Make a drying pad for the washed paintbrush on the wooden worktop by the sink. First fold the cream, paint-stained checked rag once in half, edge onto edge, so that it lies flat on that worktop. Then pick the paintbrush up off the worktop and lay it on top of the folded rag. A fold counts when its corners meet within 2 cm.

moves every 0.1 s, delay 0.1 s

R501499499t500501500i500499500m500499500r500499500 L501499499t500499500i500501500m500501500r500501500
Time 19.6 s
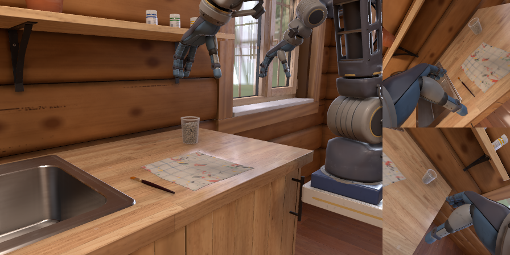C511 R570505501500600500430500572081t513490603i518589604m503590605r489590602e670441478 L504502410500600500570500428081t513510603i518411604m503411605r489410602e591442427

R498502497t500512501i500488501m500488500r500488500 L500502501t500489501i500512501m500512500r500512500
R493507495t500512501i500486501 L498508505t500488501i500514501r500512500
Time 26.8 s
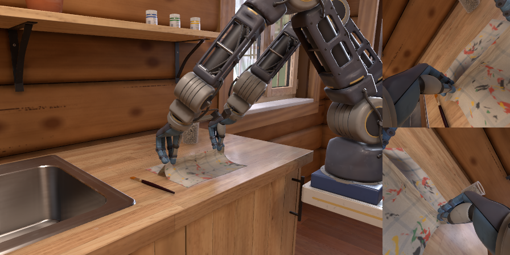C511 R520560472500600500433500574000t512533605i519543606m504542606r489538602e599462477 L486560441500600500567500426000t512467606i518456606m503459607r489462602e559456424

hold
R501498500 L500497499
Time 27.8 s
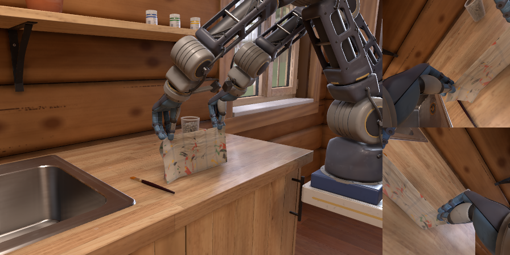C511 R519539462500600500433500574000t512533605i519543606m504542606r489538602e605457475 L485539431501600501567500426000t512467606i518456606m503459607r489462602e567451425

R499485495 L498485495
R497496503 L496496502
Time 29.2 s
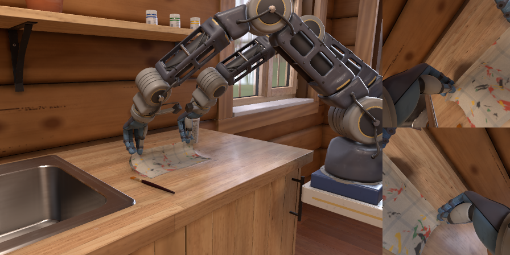C511 R494559487501600501433500574000t512533605i519543606m504542606r489538602e586474484 L460559457501600500567500425000t512467606i518456606m503459607r489462602e544467433

R484516520 L484516519
R487513516 L487512516
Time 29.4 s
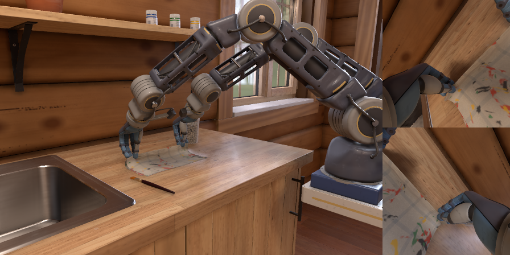C511 R490563492501600501433500574000t512533605i519543606m504542606r489538602e583479486 L456563462501600501567500425000t512467606i518456606m503459607r489462602e540472435

R491509511 L491508511
R495505507 L495505506
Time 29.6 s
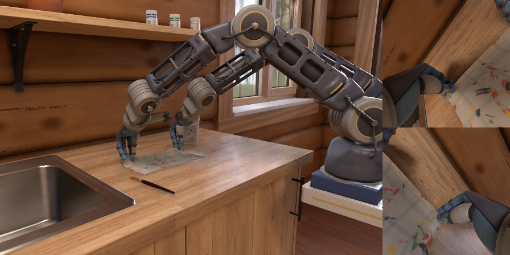C511 R487566495500600501433500574000t512533605i519543606m504542606r489538602e580483488 L453565465501600501567500425000t512467606i518456606m503459607r489462602e537475437

R498502503 L498502502
hold
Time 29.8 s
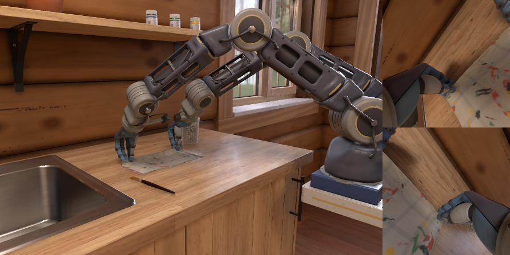C511 R486567497500600501433500574000t512533605i519543606m504542606r489538602e579485489 L452566466501600500567500425000t512467606i518456606m503459607r489462602e536477438

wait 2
R501499500t502516494i498492497m500497498r500502501 L501499500t502481494i499510496m501504497r500498501
R500499501t501503498i499503500m500506500r499511502 L500499501t501495498i500499499m501494499r499489502
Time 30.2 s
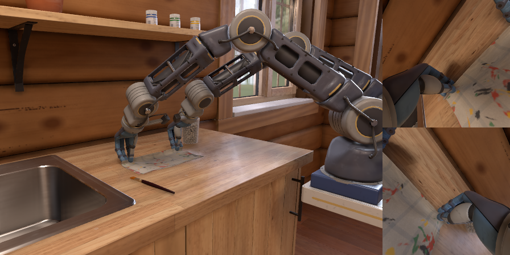C511 R486567497500600501433500574000t512533605i519543606m504542606r489538602e579486489 L452567466501600501567500425000t512467606i518456606m503459607r489462602e536477438

R499499503t500489500i499515501m500513500r499519501 L498499503t501511499i500485501m501484500r499481501
R498499504t500484500i499518500m500516500r500517500 L497499504t500517499i500483500m501484499r500483500
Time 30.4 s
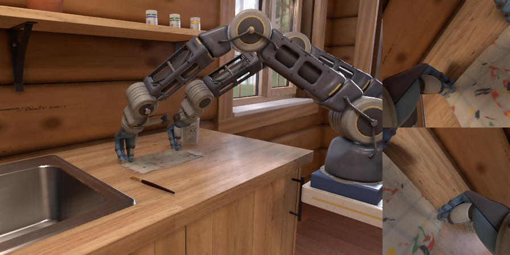C511 R486567497500600501433500574000t512533605i518544606m504544605r489541603e579486489 L452567466501600501567500426000t512466606i518455606m503456606r489459603e535477438

R496498506t500484500i500515499m500514500r501510499 L497499506t500518499i500486499m500486499r501490499
R494498507t500491499i500507499m500508500r501508499 L495498507t500510499m500493499r501492499
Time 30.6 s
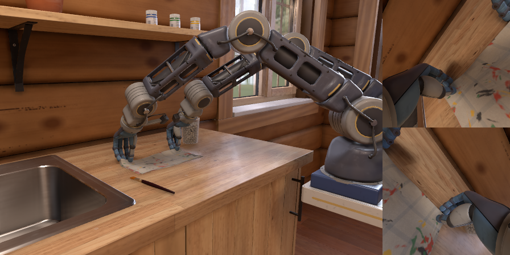C511 R485567498500600501433500574016t512526605i518555606m504554606r489554603e578487489 L451567467501600500567500426017t513474605i518444607m504445606r489446603e535478439

R493499508 L494498508i500498499
R493499509 L493498509t500501500
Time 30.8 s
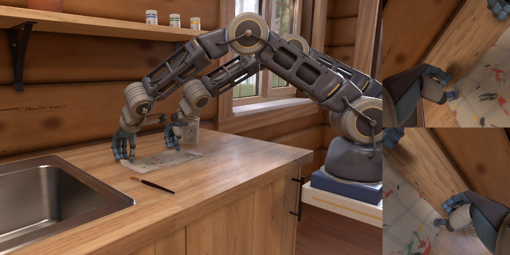C511 R484567499500600501433500574031t512518605i518561605m504561606r489559602e578488490 L449567468501600500567500426031t513482605i518439605m503439605r489441602e534479440

R493497510 L493497510r500499500
R493494509 L493494509
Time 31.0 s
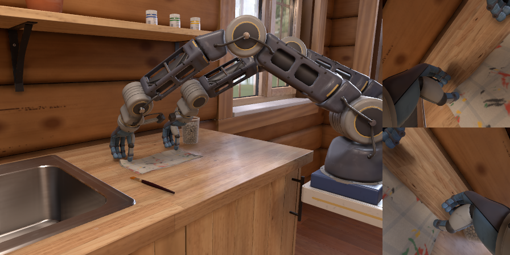C511 R482567501500600501433500574032t512517604i518562605m504562606r490562602e577490491 L448567470501600501567500426033t513483604i518438605m503438605r490438602e533481442

R494487508 L494487508
R495480507 L495480507
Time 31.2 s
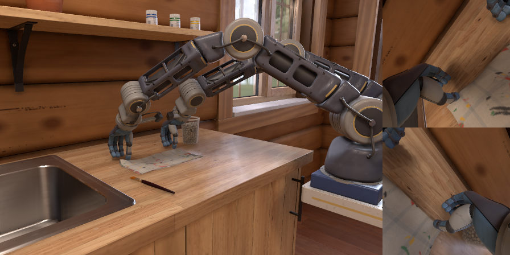C511 R480566503500600501433500574032t512517604i518562605m504562606r490562602e576491492 L446566472501600500567500426033t513484605i518438605m503438605r489438602e533482443

R497473505 L496473505
R498470503 L498470503
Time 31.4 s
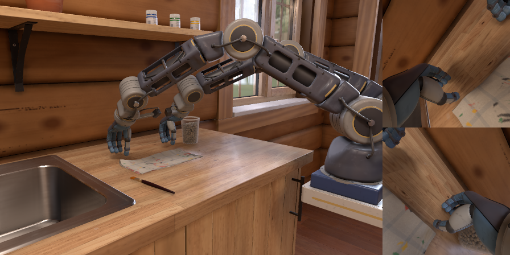C511 R479562505500600501433500574032t512517604i518562605m504562606r490562602e576492493 L445562474501600501567500425033t513484605i518438605m503438605r489438602e533482445

R500474501 L500474502
R501482500 L501481500
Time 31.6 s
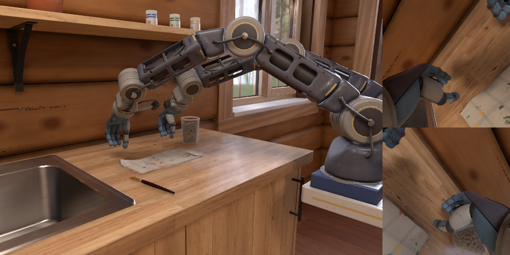C511 R478556506500600501433500574032t512517604i518562605m504562606r490562602e577490493 L444556475501600501567500425033t513484605i518438605m503438605r489438602e534480446

R501490500
L501496500
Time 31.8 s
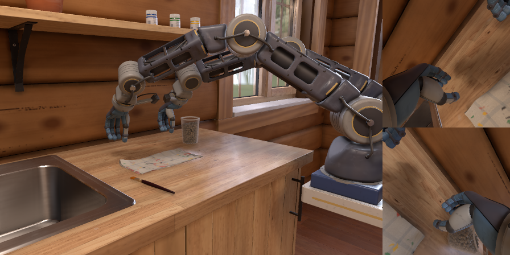C511 R478552506500600501433500574032t512517604i518562605m504562606r490562602e577489493 L444552475501600500567500425033t513484605i518438605m503438605r489438602e535479446

hold
hold
